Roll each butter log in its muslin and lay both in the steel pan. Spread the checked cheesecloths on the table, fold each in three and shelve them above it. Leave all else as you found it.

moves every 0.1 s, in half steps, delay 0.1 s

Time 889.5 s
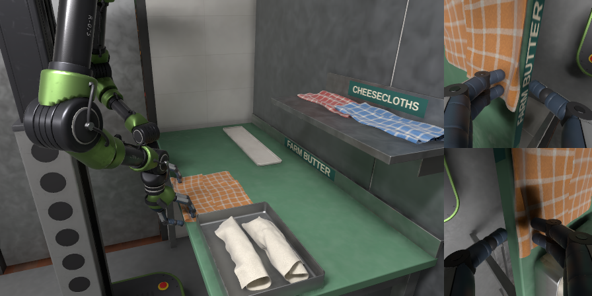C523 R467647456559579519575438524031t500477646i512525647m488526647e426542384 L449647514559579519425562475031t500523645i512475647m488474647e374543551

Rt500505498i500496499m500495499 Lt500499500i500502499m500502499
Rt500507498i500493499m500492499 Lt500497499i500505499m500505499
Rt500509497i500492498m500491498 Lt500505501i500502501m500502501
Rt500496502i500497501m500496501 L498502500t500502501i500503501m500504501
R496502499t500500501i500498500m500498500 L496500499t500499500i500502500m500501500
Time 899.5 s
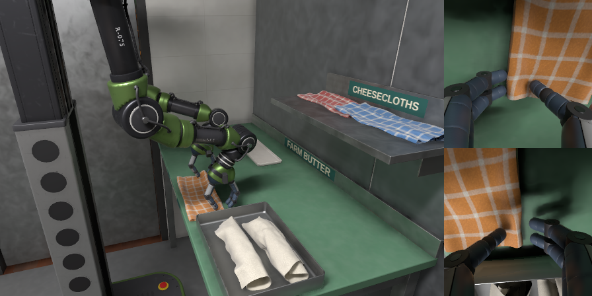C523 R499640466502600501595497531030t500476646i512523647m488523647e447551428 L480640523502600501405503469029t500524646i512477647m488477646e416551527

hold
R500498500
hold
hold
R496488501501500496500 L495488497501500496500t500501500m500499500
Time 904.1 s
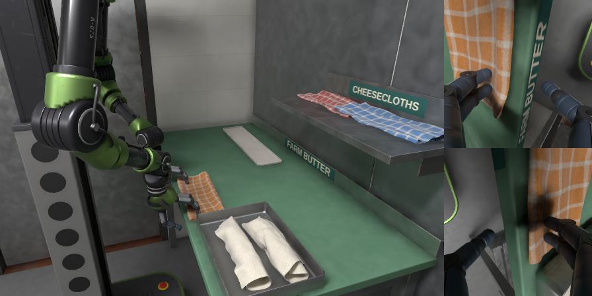C523 R469650459559579519575438524063t500461645i512541647m488541647e427544387 L454650510559578519426562476064t500539645i512458647m488458646e379545547

R504498499t500509498i500491499m500491499 Lt500491498i500509499m500509499
Rt500502500i500495500m500495500 L496498499t500498500i500505500m500505500
R500498500t500502500i500495500m500495500 L494498499t500498500i500505500m500505500
R498498498t500501500i500498500m500498500 L494498499i500505501m500505501
R496498499t500507499i500495500m500495500 L494498499t500497500i500505500
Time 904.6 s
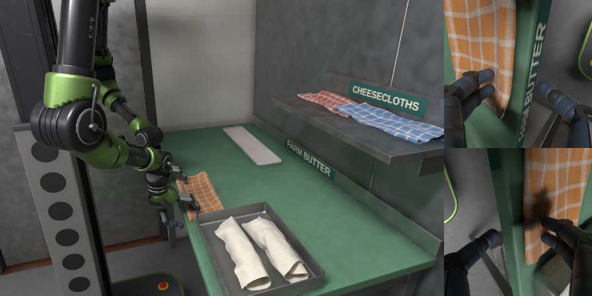C523 R469649459559579519575438524055t500466645i512538646m488538646e426544387 L453649510559578519426562476056t500535645i512461647m488462646e379545548

R495498497t500502500i500497500m500497500 L494498499i500505500m500505500
R495498497t500502501i500495500m500495500 L494498499t500496500i500505499m500505499
R495496497i500495500m500495500 L494498499i500505500m500505500
R496496499t500502500i500495500 L494496499t500496500i500505500m500505500
R496496499t500502500i500495500m500495500 L494496499i500505500m500505500
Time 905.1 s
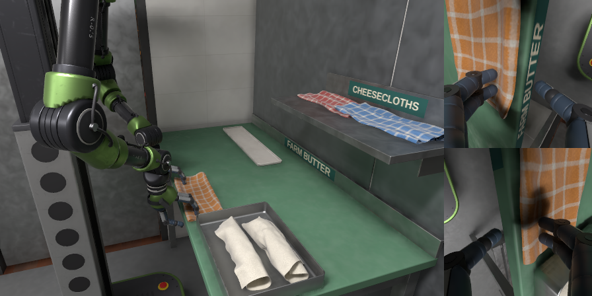C523 R468649459559579519575438524047t500470646i512534647m488534647e426543386 L452649510559578519425562476048t500531645i512465647m488466647e378545549

R496498499t500504500i500495500m500495500 L494496499t500496500i500505500m500505500
R496498499t500503500i500495500m500495500 Li500505500m500505500
R494496499t500504500i500495500m500495500 L496498499t500496500i500506500m500505500
Ri500495500m500495500 L496498499i500506500m500505500
R495496497t500504500i500495500m500495500 L493498497t500496500i500506499m500506499
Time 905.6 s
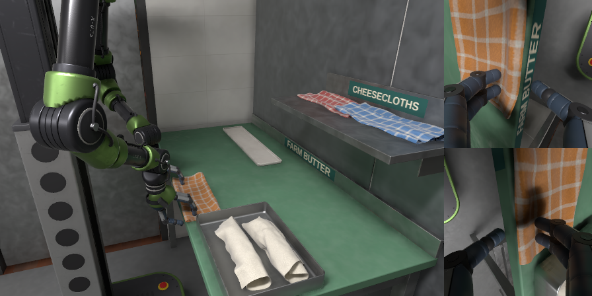C523 R467648458559579519575438524038t500474645i512529647m488530647e427543385 L451648510559579519425562476038t500526645i512470647m488470647e378545550

R495498497i500495500m500495500 L493498497i500506499
R495498497i500494500m500495500 L496498499i500506499m500506499
Rm500494500 L498498498m500505500
Rt500505499i500496499m500496499 Li500505500
Rt500500501m500496499 Lt500496499i500504499m500503499
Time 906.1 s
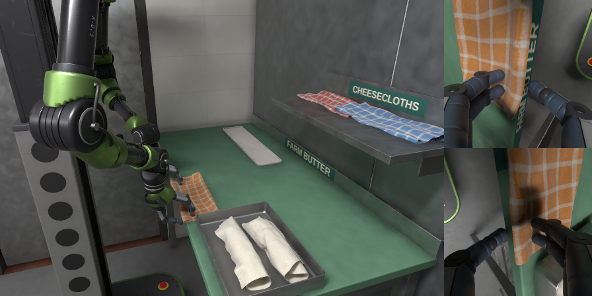C523 R467647458559579519575438524029t500478645i512525647m488525647e428543384 L450647509559579519425562476030t500522645i512475647m488475647e378544551

Rt500499500 Lt500501500i500503500m500503500
Ri500497500m500496500 Lt500496499i500504499m500504499
Ri500496500 Lt500502501i500503500m500503500
R498500498t500501500i500499500m500499500 L498500500t500498500m500502500
R496500499t500506499i500496499m500495499 L496500499t500492498i500508498m500507498
R496500499t500503500 L496498499t500498500i500506500m500505500
R496498499t500504499i500495499m500495499 L496498499
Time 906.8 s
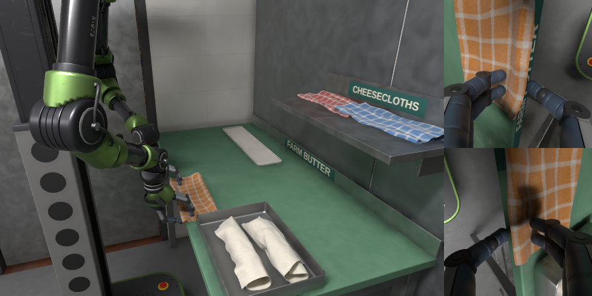C523 R466647458559579519575438524026t500480645i512523647m488524647e428543384 L450647509559579519425562476022t500517644i512477647m488478646e378544552

R495498497t500508497i500491498m500490498 L496500499t500502501i500505500m500504500
Rt500501500i500495500m500495500 L494500499t500501501i500503499m500502500
R495498497t500501501m500495500 L494498499t500495499i500506498m500505499
Ri500496500m500495500 Lt500498501i500505500m500504500
R496498499t500502501i500495500m500494500 L496498499t500497500i500505500m500505500
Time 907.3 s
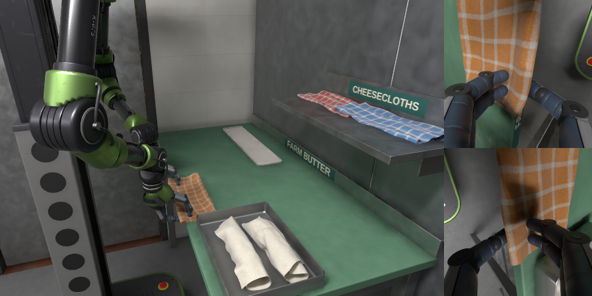C523 R466646458559579519575438524018t500484645i512519647m488520647e429542383 L449646509559579519425562476018t500516645i512480647m488480647e378544553

R496498499i500495500m500494500 L496498499i500505500m500505500
Rt500503500i500495500m500493499 L496498499t500497500i500507499m500506500
R496500499i500497499m500496498 L496498499i500507499m500506499
R496500499t500510496i500491497m500490496 L496498499t500497500i500507499m500507499
R496498499t500517492i500485494m500484494 Lt500496498i500505498m500505498
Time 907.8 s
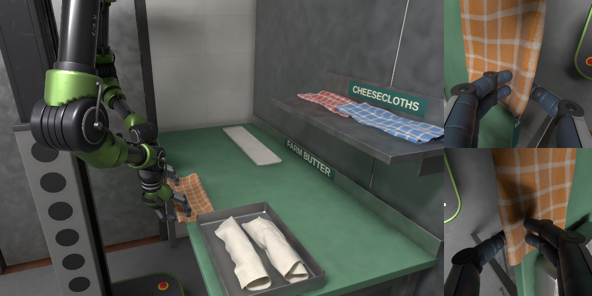C523 R465646458559579519575438524011t500487645i512516647m488516647e429542382 L449646509559579519425562476011t500513645i512485647m488484647e378544554

R496498499t500518490i500483493m500482493 L496500499t500488495i500511496m500511496
R495500497t500514493 L496500499t500482491i500516493m500516493
L496500499t500483491i500516493m500516493
R498502498 L496500501
hold
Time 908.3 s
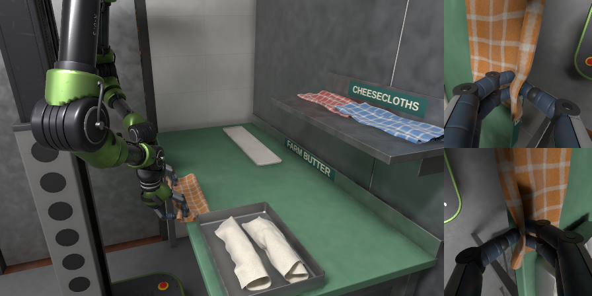C523 R464645457559579519575438524000t500495642i512512645m488511645e430542382 L448645508559578519425562476000t500505642i512488646m488490645e379543555

Lt500487493
Lm500513495
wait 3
R500488500502500500500 L500490502502500500500
R502472500502500498500 L500474502502500498500
R506450501503500495500 L505452503503500495500
R511434502502500491500 L511434504503500493500
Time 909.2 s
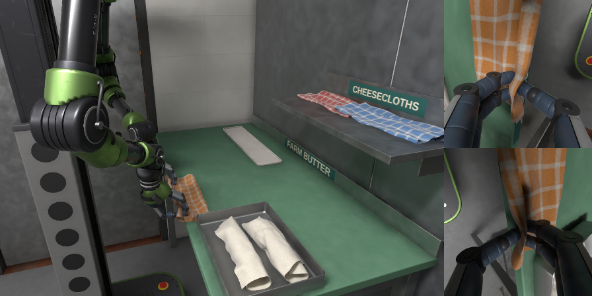C523 R464643457559578519575438524000t500495642i512511645m488510645e430541380 L448643509559578519426562476000t500505642i512489645m488491645e378543556

R522426505502500489500 L520426506504500491500
R530426508502500489500 L528426508504500489500
R541428509504500489500 L539428510504500489500
R545428508504500489500 L545430508504500489500
R546430506503500487500 L547430508504500489500
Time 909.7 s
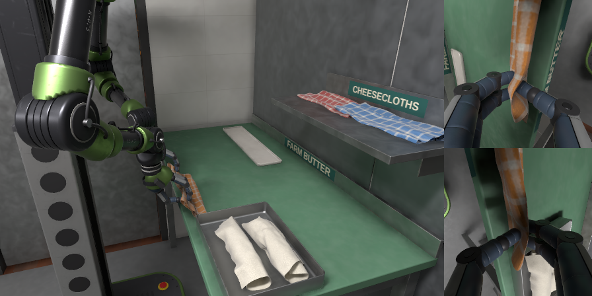C523 R469628459564574521571433523000t500495642i512511645m488510645e427538376 L452629510564574521430567477000t500505642i512489645m488491645e374541558

R546430506503500487500 L544430506505498487500
R548432502503500487500 L546430504505498487500
R547432500505500487500 L546432502505500487500
R549434497505500487500 L547432500505500487500
R549434497505500487500 L549434497505500487500
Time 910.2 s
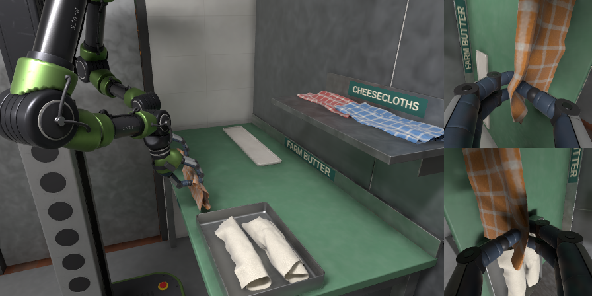C523 R479613460570568523565427521000t500495642i512511645m488510645e417536376 L463613511570568523436574479000t500505642i512489645m488491645e371541555

R551432497503502487500 L549434497503500487500
R551432497503502487500 L551434497503500487500
R550434495503500487500 L549434497504500489500
R550436493503500487500 L550434495506500488500
R550436493503500487500 L550434493506500488500
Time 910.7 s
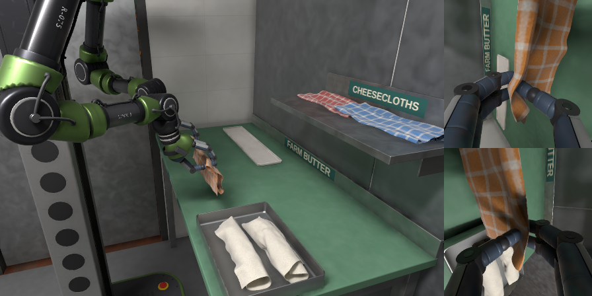C523 R490599459575561525558421519000t500495642i512511645m488510645e408536380 L473599510576560524443580481000t500505642i512489645m488491645e372542551

R552434493503500487500 L550436493505498487500
R551434491503500487500 L551434491503498487500
R551436491503502487500 L551436491503500487500
R551436491504502489500 L551434491504500489500
R551434491504500489500 L549436491504500489500
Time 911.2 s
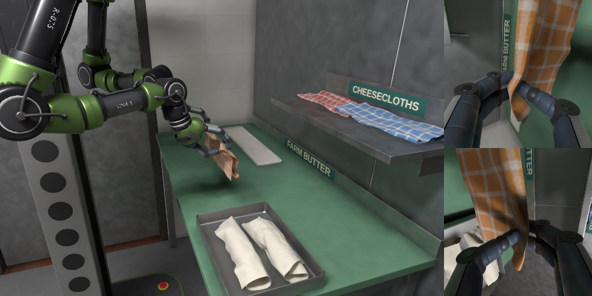C523 R501585457580553526550415517000t500495642i512511645m488510645e401536388 L484585508581553526450585484000t500505642i512490645m488491645e378545546

R549432489504500489500 L549432491504500489500
R547432489504500489500 L547432491504500489500
R547432489503500487500 L547432489504500489500
R547432489504500489500 L547432489504500489500
R546432488504500489500 L546432488504500489500
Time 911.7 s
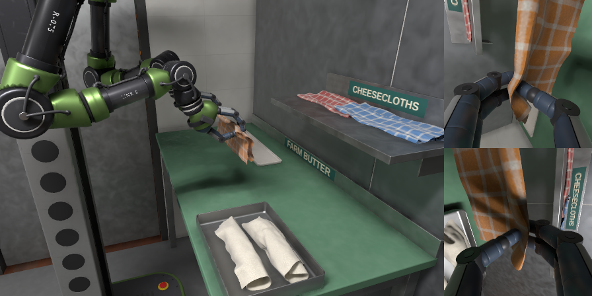C523 R511570456584546528544411514000t500495642i512511645m488510645e399539398 L495570507585545527457589486000t500505642i512490645m488491645e385548540

R548430487504502489500 L547430489504500489500
R547432489504502489500 L547432489504498489500
R549434491504500489500 L547434491504500489500
R549436491504500489500 L547436491504500489500
R552438493504500489500 L550436493504500489500
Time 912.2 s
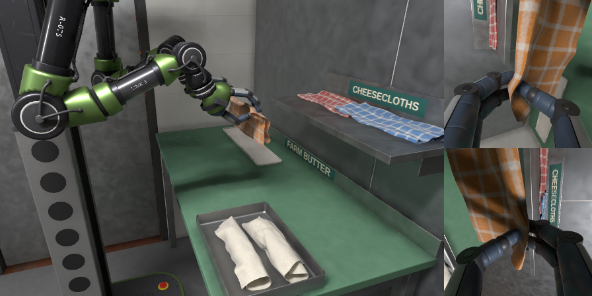C523 R522556453588538529536408512000t500495642i512511645m488510645e403543407 L505556504588538529464592488000t500505642i512490645m488491645e395551533

R554438494502500489500 L554438494504500491500
R556440496502500491500 L556440496502500491500
R559442497502500491500 L559442497503500493500
R559444499503500493500 L560444501503500493500
R562444501503500493500 L562444501502500491500
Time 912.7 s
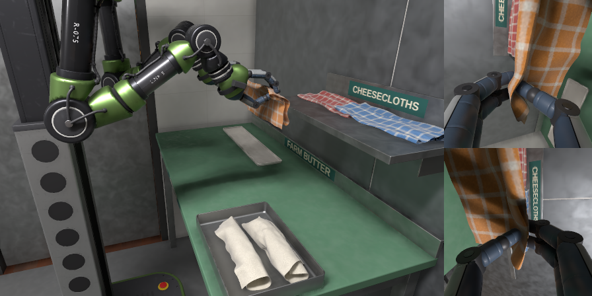C523 R534543452590532530530405510000t500495642i512511645m488510645e415548415 L517543503590532529470595490000t500505642i512490645m488491645e407551526

R560446503503500493500 L560446503502500491500
R552454503503502493500 L552454503
R539466501 L540464503503500495500
R523478501 L521478501
R508488500500500498500
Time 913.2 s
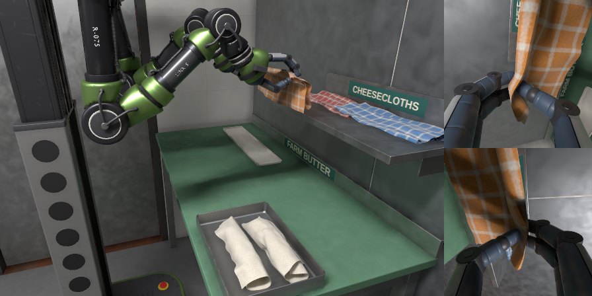C523 R546533452592527530526404508000t500495642i512511645m488510645e432551421 L530532503592527530474596492000t500505642i512490645m488491645e420550520

L498496500500500498500
hold
hold
hold
hold
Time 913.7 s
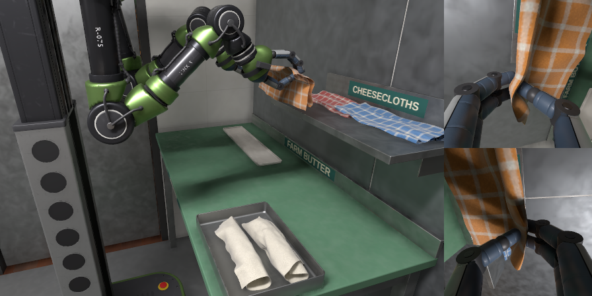C523 R548531452592526530525404508000t500495642i512511645m488510645e434551421 L531531503592526530475597492000t500505642i512490645m488491645e421550519

hold
L497498503
hold
hold
Ri500486494
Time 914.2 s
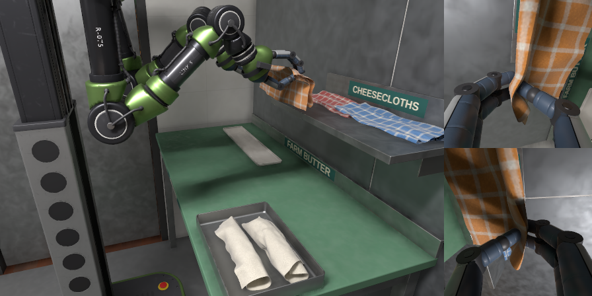C523 R548531452592526530525404508000t500495642i512511645m488510645e434551421 L531531503592526530475597492000t500505642i512490645m488491645e421550519

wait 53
R509496502 L507498505
R522496505 L520496508
R539494510500500502500 L540494512498500502500
R552494513498500502500 L553492515
R561492515498500502500 L561492515
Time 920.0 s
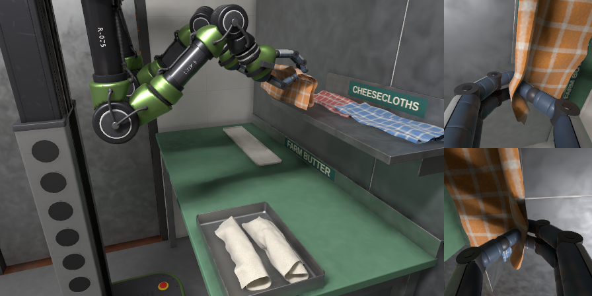C523 R551531453592527530525404508000t500495642i512511645m488510645e438551422 L534531504592526530475597492000t500505642i512490645m488491645e423549519

R563492517498500502500 L563494517498500502500
R561492517 L561494517
R559494517498500502500 L560494519499500504500
R559494517498500502500 L560494519
R562496519499500504500 L560494519
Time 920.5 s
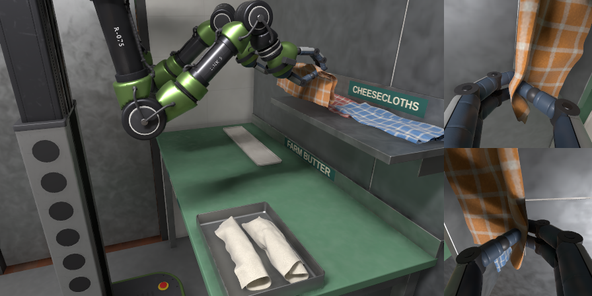C523 R565530457591529529527404509000t500495642i512511645m488510645e452550426 L548530508591529529473596491000t500505642i512490645m488491645e434546517

R562496519 L562496519498500502500
R562498519 L560498519
R560498519499500504500 L560498521499500504500
R560498519 L560500521499500504500
R560498519497500507500 L560500521497500507500
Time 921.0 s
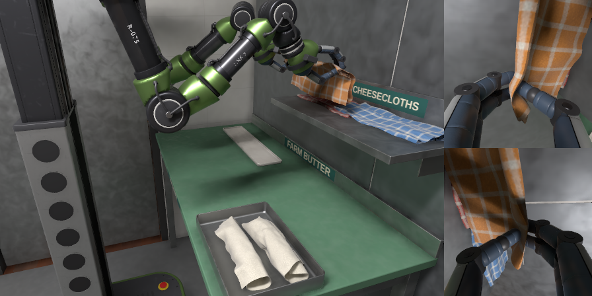C523 R579530461590531529530405509000t500495642i512511645m488510645e466547429 L562530512590531530471595491000t500505642i512490645m488491645e445541516

R560500519497500507500 L560504521497500507500
R560502521497500507500 L560506521497500507500
R558504522497500507500 L558508522497500507500
R549504518 L549506520
R536502513499500504500 L536506514
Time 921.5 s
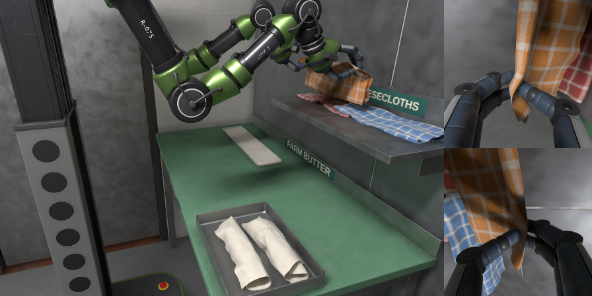C523 R592531465589536529534407511000t500495642i512511645m488510645e479542433 L575531516589536529466593489000t500505642i512490645m488491645e457535517

R518500508 L519504510498500502500
L505500505
hold
hold
hold
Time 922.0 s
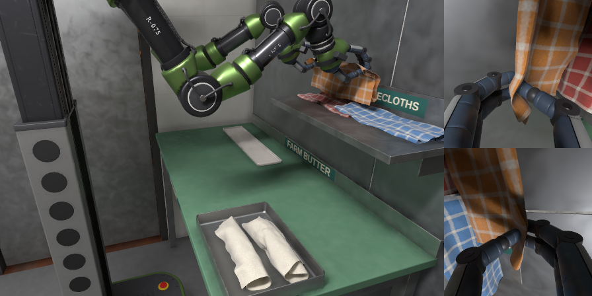C523 R597531467588538529536407511000t500495642i512511645m488510645e483539434 L581532518588538529464593488000t500505642i512490645m488491645e461532517

R498498500
hold
hold
hold
hold
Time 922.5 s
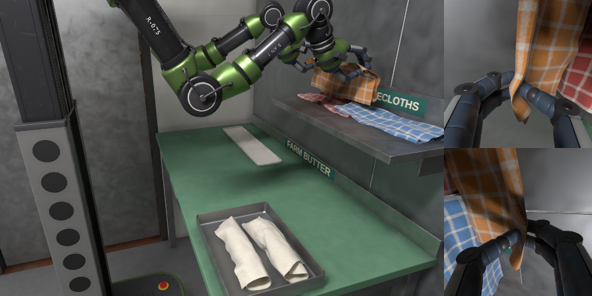C523 R597531467588538529536407511000t500495642i512511645m488510645e483539434 L581532518588538529464593488000t500505642i512490645m488491645e461532517

hold
L496498501
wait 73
R496504499498500502500 L496506501500500502500
R494512499497500505500 L494514499499500504500
R489522498496500509500 L489524498498500509500
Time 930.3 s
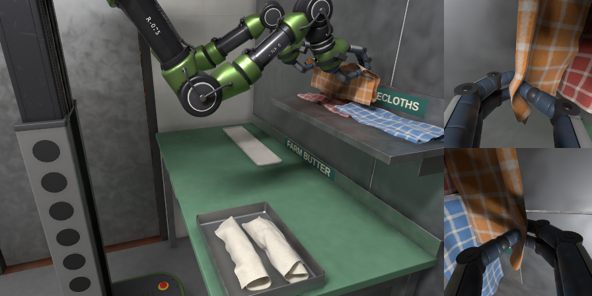C523 R597532467588539529537408512000t500495642i512511645m488510645e483539434 L581533518588538529464592488000t500505642i512490645m488491645e461532517

R487528497496500511500 L485532497496500511500
R483532496497500513500 L481534498495500513500
R478534495497500513500 L477536497495500513500
R474534494497500513500 L474532495495500513500
R472532492496500511500 L472532492497500513500
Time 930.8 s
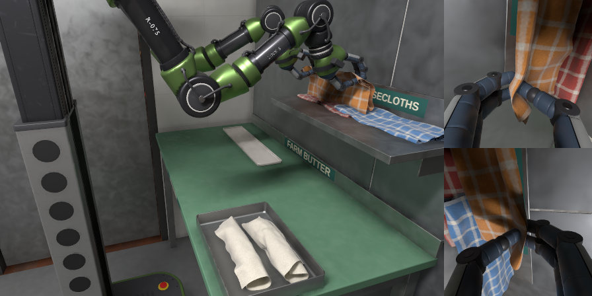C523 R594539466584547527544412514000t500495642i512511645m488510645e483540434 L578540517584546528456589486000t500505642i512490645m488491645e460533517

R469530491496500511500 L470530492496500511500
R469530491494500512500 L468530493496500511500
R467532491495500513500 L468530493496500511500
R470532492494500512500 L470530492496500511500
R470532492496500511500 L470530492495500513500
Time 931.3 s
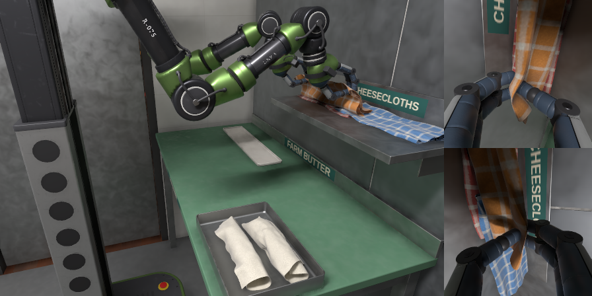C523 R588546464580555526552416517000t500495642i512511645m488510645e479541433 L572547515580554526448584483000t500505642i512490645m488491645e457534518

R472530492496500511500 L470530492495500513500
R471532490497500513500 L472530492496500511500
R471532490497500513500 L472530492496500511500
R472532492496500511500 L472530492496500511500
R472530492496500511500 L470528494496500511500
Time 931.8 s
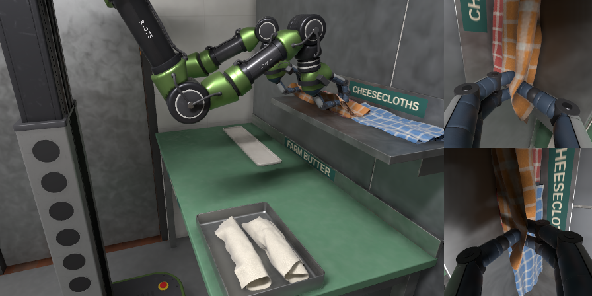C523 R583553462574562524559422519000t500495642i512511645m488510645e476543432 L566554513575562524441579481000t500505642i512490645m488491645e455536518

R474526494496500509500 L474526495496500511500
R479520497498500509500 L481518496
R487512497 L487510499497500505500
R494504499498500502500
hold
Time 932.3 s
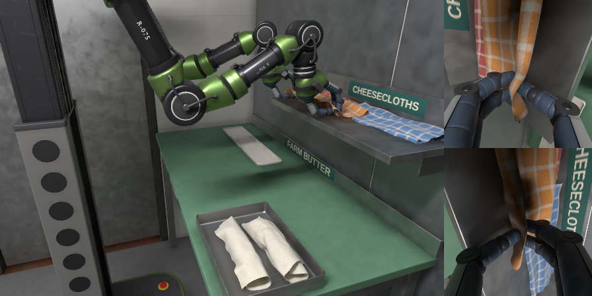C523 R578558460571567523564426520000t500495642i512511645m488510645e474544431 L562559511571567523437575479000t500505642i512490645m488491645e453537518

hold
hold
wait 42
R498496500t500510495i500488495m500488495 L498496502502500500500t500488494
R500494502502500498500t500508496i500490496m500490496 L500494502502500498500t500495498i500508497m500507497
R502492502501500496500t500503499i500493498m500494498 L502492502501500496500t500505502i500499500m500498500
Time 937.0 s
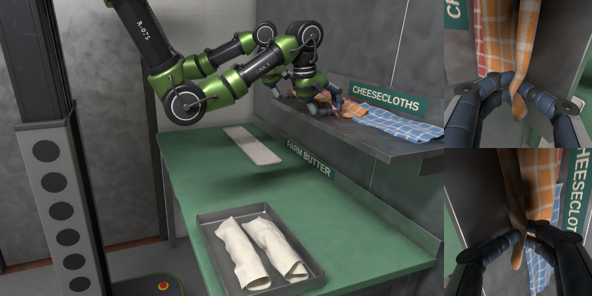C523 R579558460570567523564426521000t500495642i512511645m488510645e474544432 L562558512571567523436574479000t500505642i512490645m488491645e453537518

R502492502501500496500t500494502i500500499m500501500 L503492503501500496500t500512503i500495501m500493501
R502492502501500496500t500486503i500507501m500508501 L501492504501500496500t500516503i500490501m500489501
R501492504501500496500t500488503i500506501m500507501 L501492504501500496500t500510502i500494501m500493501
R501492504503500495500t500486502i500511501m500512501 L502492502501500496500t500509501i500492501m500492501
R501492504501500496500i500508501m500508501 L502492502501500496500i500495500
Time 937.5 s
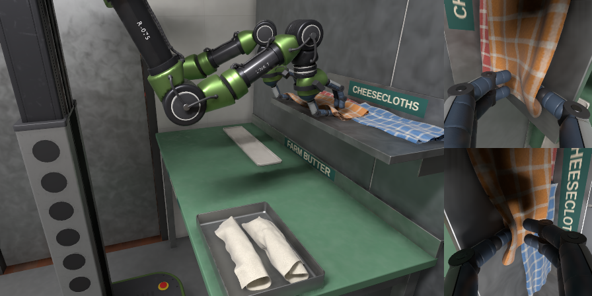C523 R580557461573565523562424520015t500483645i512516646m488516646e474544431 L563557512573564524439576480019t500519645i512482646m488482646e453537518

R500494502501500496500
Rt500498500m500502500
Ri500501500
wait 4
R496496501
hold
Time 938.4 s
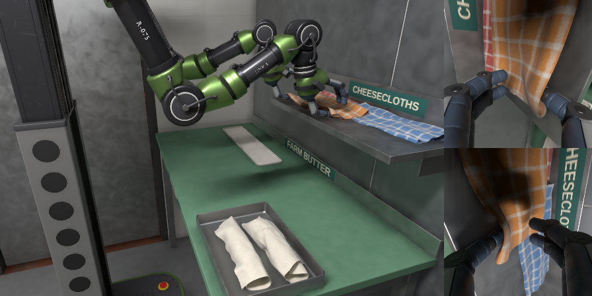C523 R580556461574563524560422519029t500476646i512523647m488522647e474544431 L563556512574563524440577480028t500524646i512478646m488478647e453537518

hold
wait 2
R499498488 L490498510
R501498475 L482498522502500498500
R501498467 L476498530
R500498465 L474498530i500499500m500499500
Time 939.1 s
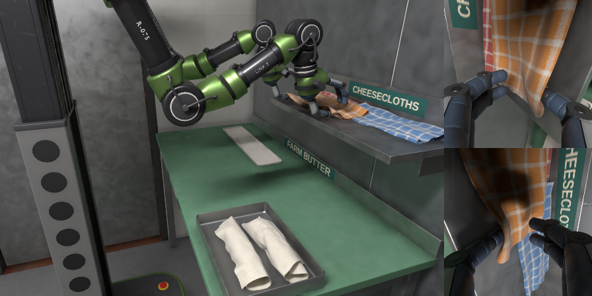C523 R580556459574563524560422519029t500476646i512523647m488522647e474544431 L563556514574563524440578480028t500524646i512478646m488478647e452538518

R498498464500500498500 L476498528
R495500466 L475498526
R493500467502500498500 L477498524500500498500
R490498472 L477498524
R488498472502500498500 L476500522502500498500
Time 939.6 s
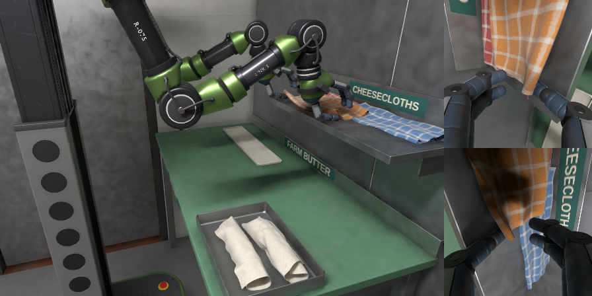C523 R580556452574562524559422519029t500476646i512523647m488522647e472545428 L558556519574562524441578481029t500524646i512477646m488477647e447541521

R484496475 L474498520502500498500
R482498475501500496500 L473498516501500496500
R478496476 L469496515501500496500
R476496477501500496500 L467494509501500496500
R474492477501500494500 L462494506501500496500
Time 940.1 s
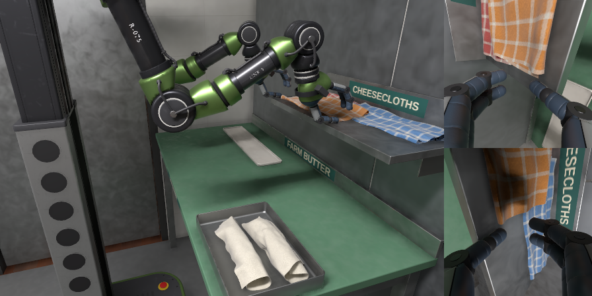C523 R578556446575561525558421519029t500476645i512523647m488522647e469546426 L553556523576560524443580481029t500524646i512477646m488477647e442543523

R472494477 L462492502503500495500
R472492477501500494500 L464494502503500495500
R478494486 L473494500
hold
hold
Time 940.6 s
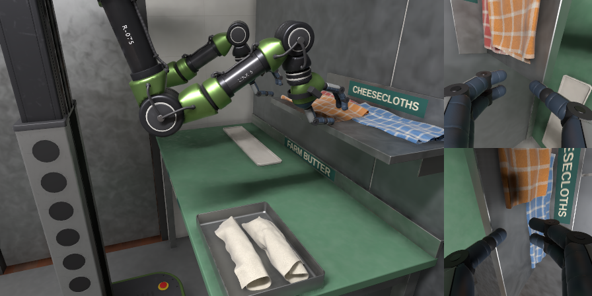C523 R573555441578558525555418518029t500476645i512523647m488522647e463548424 L546555524578558525445582483029t500524646i512477646m488477647e435546523

hold
hold
hold
hold
R496498499 L494496501
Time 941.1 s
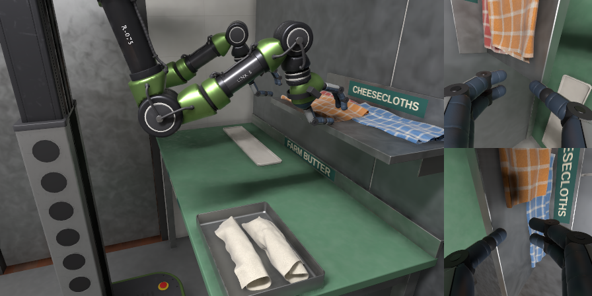C523 R573555441578558525555418518029t500476645i512523647m488522647e462548424 L546555524578558525445582483029t500524646i512477646m488477647e435546523

hold
L496498501
hold
hold
R486490501502498498500t500498500i500502500m500502500 L488490494499500496500t500502500i500498500m500498500
R473480500503498495500t500496500i500504500m500504500 L477480489501502494500t500504500i500496500m500496500
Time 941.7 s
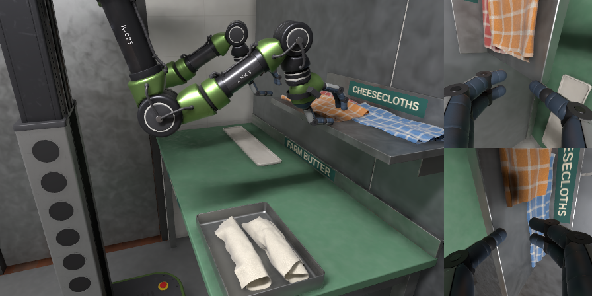C523 R572555441578558525555418518029t500476646i512523647m488523647e462548424 L545555524578558525445582483029t500524646i512477646m488477647e435546523

R456468497504496491500t500495500i500505500m500506500 L463468480502506491500t500506500i500495500m500495500
R446460498504494489500m500504500 L453460474504508489500t500503500i500497500
R442458499505492487500t500494500i500506500m500506500 L450458470505508487500t500506500i500494500m500494500
R447460500505492487500t500496500i500504500m500504500 L455460473505508485500t500503500i500496500m500496500
R453466502503492487500t500492500i500508500m500508500 L462468476503508487500t500508500i500492500m500492500
